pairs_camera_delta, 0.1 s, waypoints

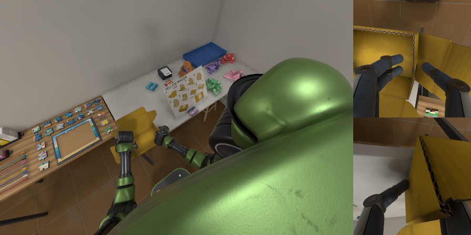R -146 121 973, -42 17 89, -64 64 -42, 5, tips 0 -12 145, 12 13 145, -12 7 143. L -316 224 845, 8 34 94, -81 57 -13, 32, tips 0 25 145, 12 -24 146, -12 -23 146. Base. Camera 925, 0 -50 -86

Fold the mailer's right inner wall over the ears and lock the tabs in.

R: position x=+0 y=+1 z=+1 rotation rx=+0.4 ry=-0.1 rz=+0.1 grip=-5 thumb thumb_x=+0 thumb_y=+19 thumb_z=-10 index index_x=+0 index_y=-2 index_z=+1 middle middle_x=+0 middle_y=-21 middle_z=-14 | L: position x=+0 y=+13 z=+25 rotation rx=+0.5 ry=-0.1 rz=+0.1 grip=-9 thumb thumb_x=+0 thumb_y=-5 thumb_z=+0 index index_x=+0 index_y=+5 index_z=+0 middle middle_x=+0 middle_y=+5 middle_z=+0
